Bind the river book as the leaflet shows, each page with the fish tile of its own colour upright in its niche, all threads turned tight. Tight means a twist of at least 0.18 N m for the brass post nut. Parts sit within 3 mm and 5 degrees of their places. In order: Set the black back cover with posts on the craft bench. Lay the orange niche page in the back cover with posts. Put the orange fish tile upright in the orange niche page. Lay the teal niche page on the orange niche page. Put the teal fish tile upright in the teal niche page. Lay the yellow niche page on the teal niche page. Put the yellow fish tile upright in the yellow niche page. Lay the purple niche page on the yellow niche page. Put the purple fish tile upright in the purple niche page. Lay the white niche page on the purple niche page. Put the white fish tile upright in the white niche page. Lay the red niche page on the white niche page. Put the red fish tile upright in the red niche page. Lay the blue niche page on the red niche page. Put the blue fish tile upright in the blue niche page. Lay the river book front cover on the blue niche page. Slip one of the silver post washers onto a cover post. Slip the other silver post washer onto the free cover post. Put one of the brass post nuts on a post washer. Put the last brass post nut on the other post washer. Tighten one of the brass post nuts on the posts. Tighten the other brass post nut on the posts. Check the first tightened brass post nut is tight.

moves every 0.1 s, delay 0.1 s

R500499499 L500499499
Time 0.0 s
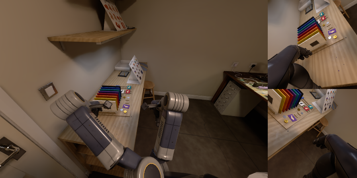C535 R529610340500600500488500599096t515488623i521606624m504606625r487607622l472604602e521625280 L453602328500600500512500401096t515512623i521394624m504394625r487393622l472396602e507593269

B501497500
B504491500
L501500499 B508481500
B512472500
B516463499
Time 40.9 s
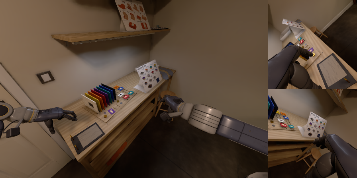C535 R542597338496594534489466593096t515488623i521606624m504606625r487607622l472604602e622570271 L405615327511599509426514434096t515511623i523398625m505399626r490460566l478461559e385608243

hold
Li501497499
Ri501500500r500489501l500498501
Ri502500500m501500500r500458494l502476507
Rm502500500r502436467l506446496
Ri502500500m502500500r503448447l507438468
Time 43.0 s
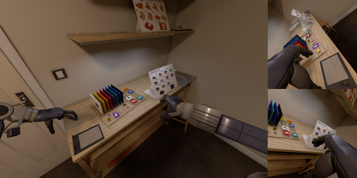C535 R542597339496594534489466593096t515488623i524605624m506606625r490540566l478539560e623570277 L405615327511599509426514434096t516512623i524395625m506394626r490460566l478461559e388608243

B540446566
B541445567
B541445567
B541445566
B540446564
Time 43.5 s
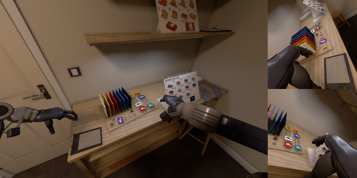C535 R542597338496594534489466593096t515488623i524605624m506606625r490540566l478539560e623570277 L405615327510599509426514434096t516512623i524395625m506394626r490460566l478461559e387608243

B538449562
B535452558
B532456553
B529460547
B525465541
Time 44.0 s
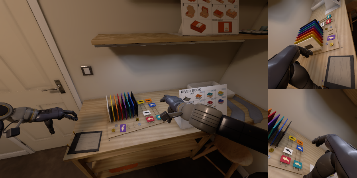C535 R542597338496594534489466593096t515488623i524605624m506606625r490540566l478539560e622570274 L405615327510599509426514434096t516512623i524395625m506394626r490460566l478461559e386608242

B520471535
B516477528
B511483520
B507490511
hold
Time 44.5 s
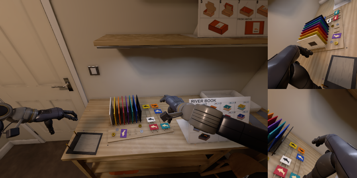C535 R542597338496594534489466593096t515488623i524605624m506606625r490540566l478539560e621570270 L405615326510599509426514434096t516512623i524395625m506394626r490460566l478461559e385608242

hold
hold
hold
hold
hold
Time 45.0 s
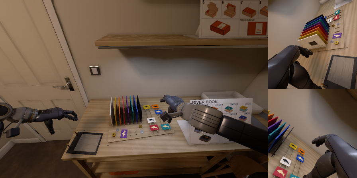C535 R543597338496594534489466593096t515488623i524605624m506606625r490540566l478539560e622570271 L405615327511599509426514434096t516512623i524395625m506394626r490460566l478461559e385608243

hold
hold
R503503500498502506500t500502501i500497501m500498500 L518502512502504502500t499495501i500502501m500502500
R507507501495504512500t500510501i500487501m500490500 L537504526504508504500t499486502i500510501m500510500
R510510502494505514500t500511501i500485501m500488500 L546504532505510505500t500485501i500512501m500512500
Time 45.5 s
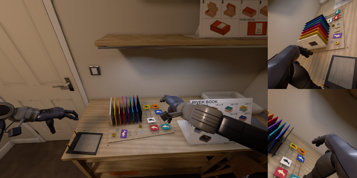C535 R543598339491594532493468594096t515489623i524604625m506605625r490540566l478539560e623574268 L411616331509599511423514438096t515509624i524397625m506395626r490460566l478461559e387608249

R510510502494505514500t500513501i500488500m500488500 L545504532506510506500t500488500i500511500m500511500e506494531
R509509501494505514500t500512500i500490500m500488500 L543505531506510505500t500491499i500509499m500511499e507492532
R508509500494505513500t500512500i500489500m500488500 L542504530505510505500t500488500i500509500m500512500
R507509501494505513500t500512500i500489500m500488500 L543504530505510505500t500485500i500510500m500512500
R507510501494504514500t500512500i500489500m500488500e499514483 L543505531506510504500t500487500i500512500m500512500
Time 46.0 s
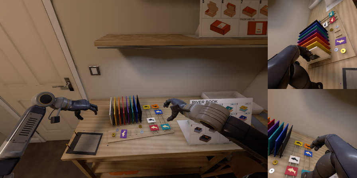C535 R547603339469592522509480597060t515508624i524582626m506585625r490540566l478539560e623585258 L434618349501598518411510455059t515489624i524415626m506414625r490460566l478461559e391604267

R509510501494504514500t500511500i500488500m500488500 L543505531506510505500t500490500i500511500m501512500
R508509501495505512500t500509500i500494500m500489500 L543504531506509505500t500491500i500512500m501512500
R504505500497503508500t500508500i500495500m500495500 L543505530506509505500t500491500i500513500m500512500e523487534
Rt500503500m500496500 L542505530506510505500t500490500i500513500m500512500e526485533
R500499499t500499500m500499500 L541504531506510504500t500495500i500504500m500506500e530485532
